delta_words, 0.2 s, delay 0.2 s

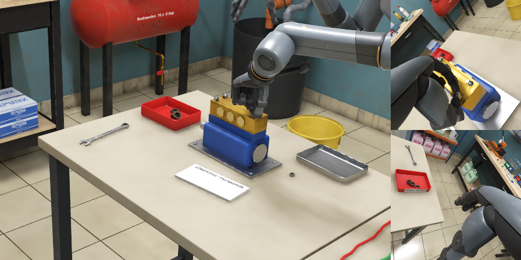R 208 524 1916, 0 100 0, -100 0 3, 96, tips 17 -13 122, 29 106 123, 6 107 125, -18 107 121. L 172 642 1464, 1 100 0, 39 -1 -92, 2, tips 17 -32 107, 25 -57 109, 6 -44 68, -13 -41 60. Base. Camera 787, 2 43 90, 100 -5 0

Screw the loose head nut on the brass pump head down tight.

R left 1 near 1 tipaway 0 L down 1 away 2 cw 30 open 3t499503500i500498500m500500500r500501501 B500500500
